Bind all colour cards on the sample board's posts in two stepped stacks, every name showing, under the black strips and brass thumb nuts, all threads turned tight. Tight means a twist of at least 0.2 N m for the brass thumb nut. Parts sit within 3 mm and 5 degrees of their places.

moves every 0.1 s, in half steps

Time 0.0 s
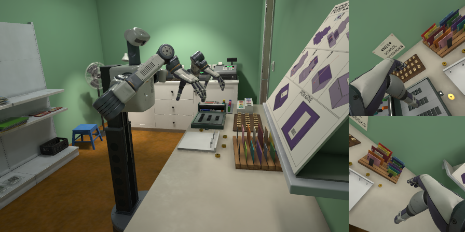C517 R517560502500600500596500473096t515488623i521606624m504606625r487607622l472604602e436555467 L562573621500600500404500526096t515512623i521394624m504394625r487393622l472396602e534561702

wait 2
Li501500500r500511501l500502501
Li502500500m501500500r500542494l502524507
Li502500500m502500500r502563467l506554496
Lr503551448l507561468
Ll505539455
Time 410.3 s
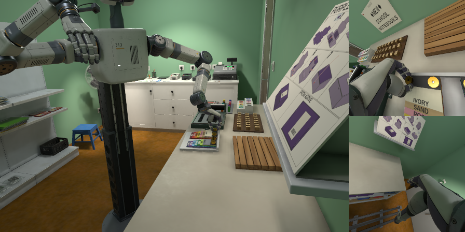C517 R431510442500600500564500423096t515488623i521606624m504606625r487607622l472604602e345506459 L558627584500600500403499476018t515470624i524436625m506438625r490460560l479460554e548527641

L502498497498620499500l500499498
L502500497498620499500r500499498l500499498
L502500497498620499500r500499498
L499498497499612502500t501488497l500499499
L499498497499590502500t501487496i499505499m500504498r500499499
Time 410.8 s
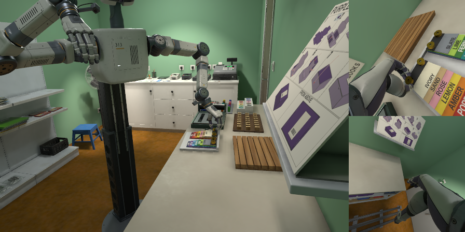C517 R431510442500600500564500423096t515488623i521606624m504606625r487607622l472604602e345506459 L559627584500600500430500572018t516470624i524437625m506438625r490458556l478459551e544514652

L499500497499568502500t501486496i499506498r499498499
L499500494497556501500
L499498494497552501500
L498498496499542502500t501488497i499505499m500503499
L498500496502530501500t501486496i499506499m500504499
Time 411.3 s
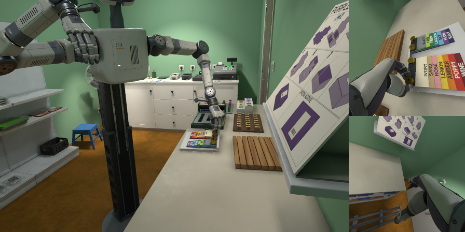C517 R431510442500600500564500423096t515488623i521606624m504606625r487607622l472604602e345506459 L559627584500600500474500597018t516470624i524437625m506438625r489457556l478458551e544512654

L498500496500522500500t501488497i499505499e491512511
L498498496499520502500t501487496i499506498
L498498499499520502500
L499500497499520502500
L498498496498520499500t501488496
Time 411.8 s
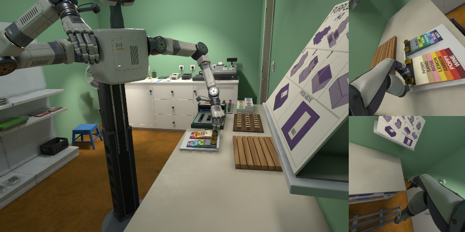C517 R431510442500600500564500423096t515488623i521606624m504606625r487607622l472604602e346506459 L559627584499600500494499600018t516470624i524437625m506438625r489457556l478458551e542515655

L497498498498520499500t500488497i499505499m500503499
L498500499500520500500t501486496m500504498
L498498499499520502500i499506498
L497498498500520500500
L497500498500532500500
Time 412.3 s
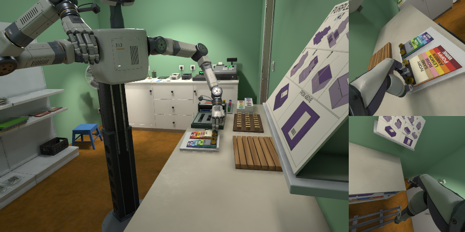C517 R431510442500600500564500423096t515488623i521606624m504606625r487607622l472604602e346506459 L559627584500600500512500599018t516470624i524437625m506438625r489457556l478458551e542517655

L498500496500566500500
L498498496500600500500
L497500498502616501500
L497500498502620501500
L497498498502620501500
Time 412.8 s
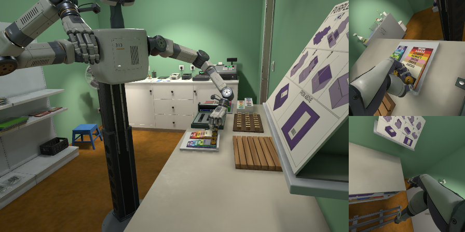C517 R432510442500600500564500423096t515488623i521606624m504606625r487607622l472604602e346506459 L559627583500600500580500560018t516470624i524437625m506439625r489457556l478458551e544529646

L497498498502620501500
L497500498502622501500
L496500500502620501500
L497498501500620500500
L497498501501620498500
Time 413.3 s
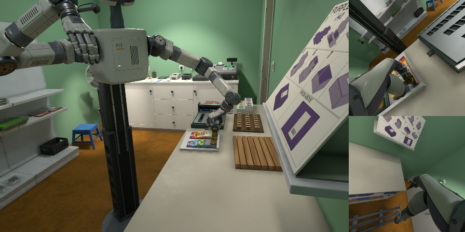C517 R432510442500600500564500423096t515488623i521606624m504606625r487607622l472604602e346506459 L558627583500600499591500460018t516470624i524437625m506439624r489457556l478458551e548538630

L497498501501620498500
L499498502503620499500
L500498500503620499500t499486496
L500498500500604500500
L500498500500564500500
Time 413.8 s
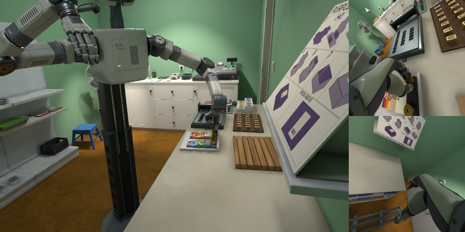C517 R431510442500600500564500423096t515488623i521606624m504606625r487607622l472604602e346506459 L558627583500600500512500401018t516470624i524436625m506438625r489457556l478458551e549538626

Lt499488497i500506499
Lt499491497i500504499m500502499
hold
Lt500492498
L500496500500466500500t500496500i500502500m500502500
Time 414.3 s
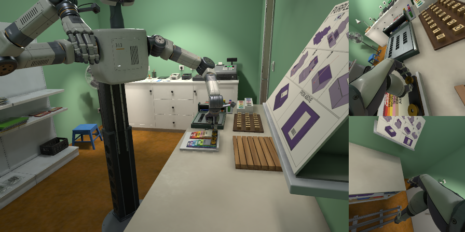C517 R431510442500600500564500423096t515488623i521606624m504606625r487607622l472604602e346506459 L558627583500600500502500400018t515470624i524436625m506437625r489457556l478458551e549538626

L500494500500420500500t500501500i500499500m500501500
L500492500500390500500t501502500i500497500m500498500
L500492500500382500500t501504500i500495500m500496500
L500492500500382500500m500496499
L500494500500382500500t500503500m500496500r500501502l500501501
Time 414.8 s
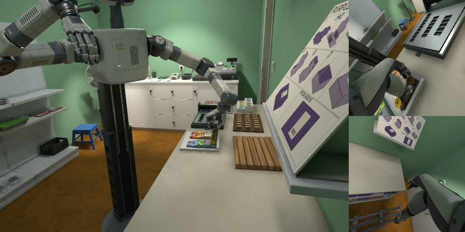C517 R431510442500600500564500423096t515488623i521606624m504606625r487607622l472604602e345506459 L558626583500600501579500438027t515474624i525432625m506433625r489457556l478458551e548538628

L502496501498380499500i499499500r501504503l500500503
L502500501498380499500r500501505l500501503
L501500503498382499500r500501503l501502506
L501500503497382501500r500499505
L502500501497380501500r500501505l500500503
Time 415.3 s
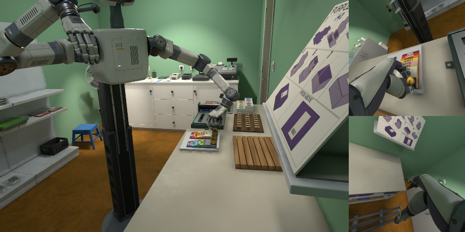C517 R431510442500600500564500423096t515488623i521606624m504606625r487607622l472604602e345506459 L558625583500600501593500537030t515475624i524431625m506431625r490459561l478461557e545532643

L500500500498380499500r500501505l500500502
L499500502500380500500r500500502
L499500502500382500500r500500501
L499500502498408499500
L498500503498450499500l501500501
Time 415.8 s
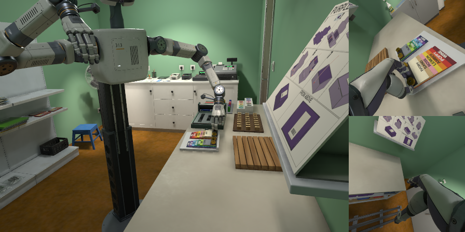C517 R431510442500600500564500423096t515488623i521606624m504606625r487607622l472604602e345506459 L559625583499600500519500598030t515475624i524431625m506431625r490460566l478461559e542517655

L497500501498478499500
L498500499500486500500
L500502500501486498500
L500500500501486498500
L497500501500486500500
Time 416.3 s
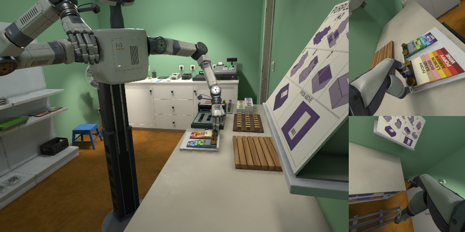C517 R431510442500600500564500423096t515488623i521606624m504606625r487607622l472604602e346506459 L559625583500600500502500600030t515475624i524431625m506431625r490460566l479461560e542514655

L500500500500486500500
L500500500500486500500
L500500500500486500500
L500500500500486500500
L500500500498486499500
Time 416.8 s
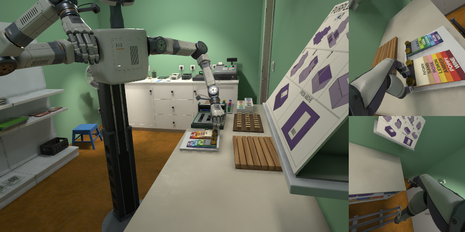C517 R431510442500600500564500423096t515488623i521606624m504606625r487607622l472604602e346506459 L559625583499600500490500599030t515475624i524431625m506431625r490460566l479461560e542513655

L498500499500486500500
L497500501500486500500e507490493
L501498498500486500500
L503500499500486500500e512488489
L499502502500478500500
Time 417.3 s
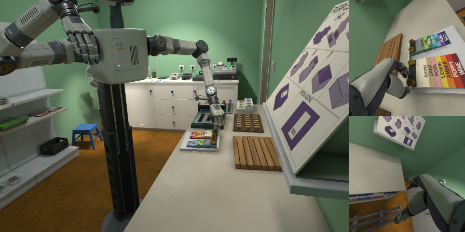C517 R431510442500600500564500423096t515488623i521606624m504606625r487607622l472604602e345506459 L558625583499600500478500597030t515475624i524431625m506431625r490460566l479461560e543511654

L501498498500462500500
L501500503502450501500
L497504505503446499500
L499502502501442498500
L500500500500420500500
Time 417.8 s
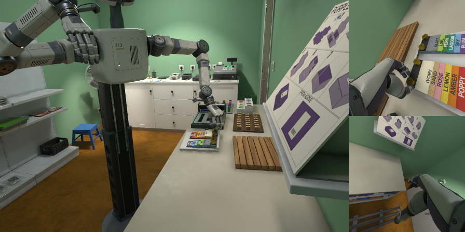C517 R431510442500600500564500423096t515488623i521606624m504606625r487607622l472604602e345506459 L558625583500600500440500580030t515475624i524431625m506431625r490460566l479461560e544511653

L500500500500396500500e518526469
L497502501502384501500
L499500497500380500500
L498502499500382500500
L500504500501380498500
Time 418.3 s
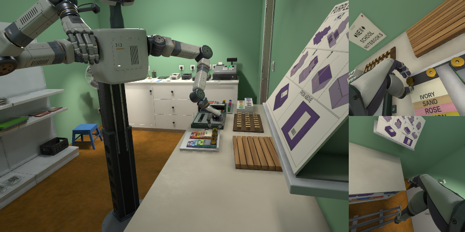C517 R431510442500600500564500423096t515488623i521606624m504606625r487607622l472604602e345506459 L558625584500600499400500494030t515475624i524431625m506431625r490460566l479461560e549521642

L501506498503380499500
L500506496502380501500e512546434
L500508496500378500500
L502506497501386498500
L499506497500426500500
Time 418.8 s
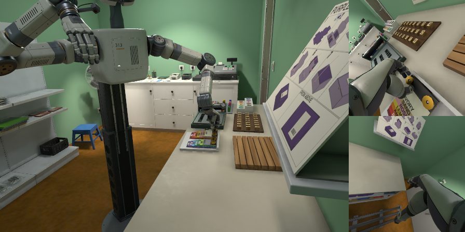C517 R431510442500600500564500423096t515488623i521606624m504606625r487607622l472604602e345506459 L558627584501600500454500411030t515475624i524431625m506431625r490460566l479461560e551533628

L501502498
L502500501500496500500
hold
L501500498
Lt500495500i500505500m500505500
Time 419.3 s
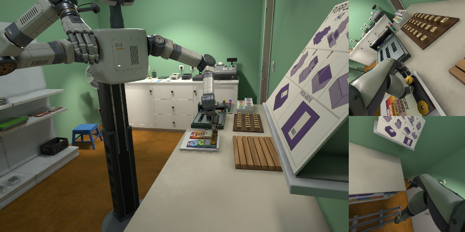C517 R431510442500600500564500423096t515488623i521606624m504606625r487607622l472604602e345506459 L558627584500600500466500406030t515475624i524431625m506431625r490460566l479461560e551534626

hold
Lt500495500i500505500m500505500
Lt500499500i500501500m500501500
Lt501494499i500503499m500503499r500500499l500500499
Lt501489496i499505498m500505497r500500497l500500497
Lt501486496i499506498m499506497
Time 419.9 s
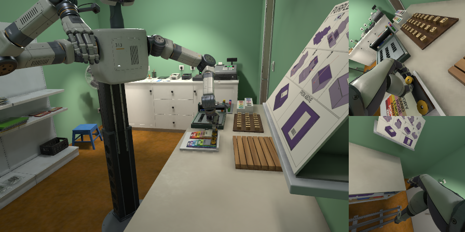C517 R431510442500600500564500423096t515488623i521606624m504606625r487607622l472604602e345506459 L558627583500600500466500406019t515470624i524436625m507436625r490460565l479461559e551534626

Lr500500497l501500497
L499500502500524500500i499507499m500507498r500500497l501499498
L501500503500566500500m500507498l501499498e503480518
L501500503500600500500i499507498r500500497l500500498
L502500501500614500500
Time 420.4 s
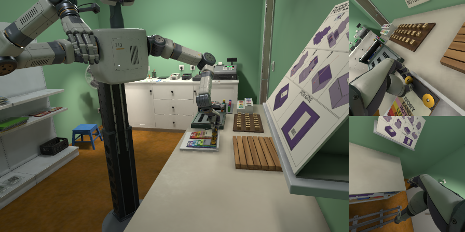C517 R431510441500600500564500423096t515488623i521606624m504606625r487607622l472604602e345506459 L558627583500600500432500427018t515470624i524437625m506437625r490460561l479460555e551531630

L500500500500614500500t500486496r500499497l500500498
L500500500500614500500
L500500500498616499500e487448561
L503498499497616501500i499505499r500499498l500499498
L501498498499616502500
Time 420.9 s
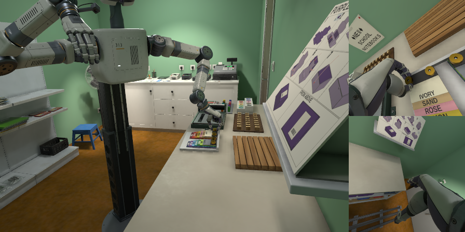C517 R431510442500600500564500423096t515488623i521606624m504606625r487607622l472604602e345506459 L558627583500600500402500519018t515470624i523437625m506437625r490459557l479459552e548519644

L501500498500616500500
L502500497498612499500m500506498r499499499l500499499
L502498497497610501500
L502498497499592502500
L501498498499558502500
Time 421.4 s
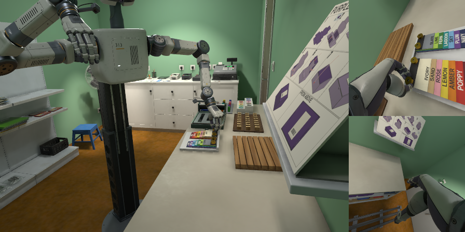C517 R431510442500600500564500423096t515488623i521606624m504606625r487607622l472604602e345506459 L558627584500600500459500591018t515470624i523437625m506437625r490458556l478458551e545512652

L502498497499526502500
L499500497500512500500t499488496m500504498r500499500
L499498494498510499500
L499498494497512501500t499486496m500505498
L499500497499512502500t499486496
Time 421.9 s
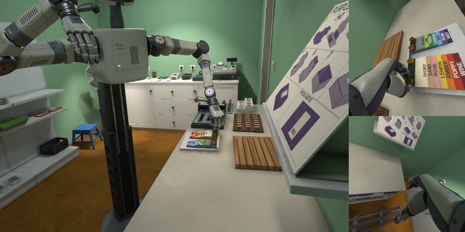C517 R431510442500600500564500423096t515488623i521606624m504606625r487607622l472604602e345506459 L558627583500600500475500597018t516471624i523437625m506437625r490457556l478458551e544512653

L499500497500510500500
L500500496500510500500e490512512
L500500496500512500500e487518513
L501500498500512500500
L501500498500512500500
